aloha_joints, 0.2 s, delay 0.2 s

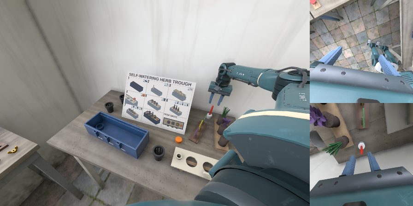R joints 85 83 -100 57 -82 77 -144, 359 -683 131, 0 0 -100, 89 46 0, 37. L joints 15 134 2 99 136 -100 8, 305 425 485, 0 0 -100, 0 -100 0, 110. Torso joints 489. Base. Head -36 38. Camera 99 -50 579, 64 -46 -62, -58 -81 0
[0.265, 2.341, 0.028, 1.730, 2.374, -1.742, 0.137, 1.00, 1.478, 1.451, -1.745, 1.000, -1.430, 1.342, -2.516, 0.33, 0.489, 0.000, 0.000, 0.000, -0.625, 0.664]

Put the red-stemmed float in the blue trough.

[0.266, 2.341, 0.027, 1.730, 2.374, -1.742, 0.137, 1.00, 1.350, 1.399, -1.779, 0.940, -1.337, 1.208, -2.548, 0.33, 0.489, 0.000, 0.000, 0.000, -0.623, 0.664]
